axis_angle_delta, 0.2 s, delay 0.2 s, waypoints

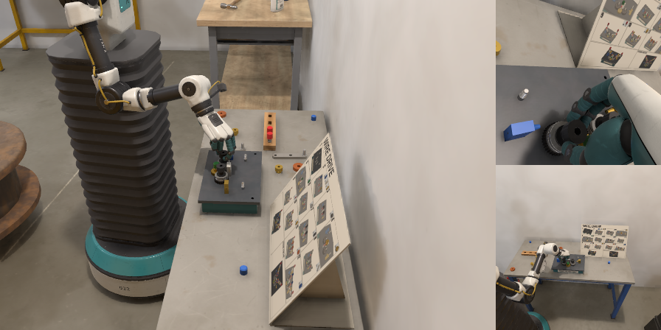R 485 -337 908, 0 1 -100, 84 -54 -1, 21, tips 15 29 124, 24 64 126, 6 64 125, -10 40 57, -21 41 52. Base. Camera 795 -1506 1696, -16 81 -57, 98 19 0

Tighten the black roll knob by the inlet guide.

position: 0.0 0.0 0.0; rotation: -0.01 0.01 -1.00 57.2; gripper: 0.6; thumb: 0.2 0.9 -0.2; index: -0.2 -0.7 -0.2; middle: -0.1 -0.4 -0.1; ring: 0.0 0.2 -0.1; little: 0.0 0.1 -0.1
